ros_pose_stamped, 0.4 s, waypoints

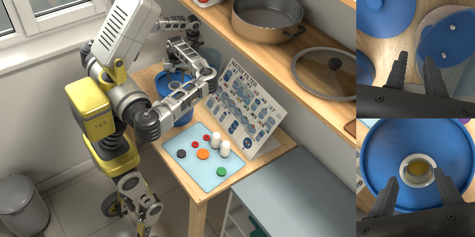R 389 123 997, 0 0 -100, -87 50 0, 53. L 605 290 930, 0 0 -100, 99 -11 0, 25. Base. Camera -286 -911 2134, 36 55 -75, 83 -56 0
right_pose: {position: {x: 0.3889, y: 0.1226, z: 0.9970}, orientation: {x: 0.502, y: -0.865, z: 0.001, w: 0.000}}
right_gripper: {position: 0.0532}
left_pose: {position: {x: 0.6053, y: 0.2900, z: 0.9296}, orientation: {x: 0.746, y: 0.666, z: 0.000, w: 0.002}}
left_gripper: {position: 0.0248}
base: {forward: 0.0000, left: 0.0000, turn_left: 0.000}

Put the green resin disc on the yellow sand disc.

right_pose: {position: {x: 0.3802, y: 0.0347, z: 1.0037}, orientation: {x: 0.514, y: -0.858, z: 0.002, w: 0.001}}
left_pose: {position: {x: 0.6052, y: 0.2899, z: 0.9297}, orientation: {x: 0.746, y: 0.666, z: 0.000, w: 0.002}}
base: {forward: 0.0001, left: 0.0000, turn_left: 0.000}
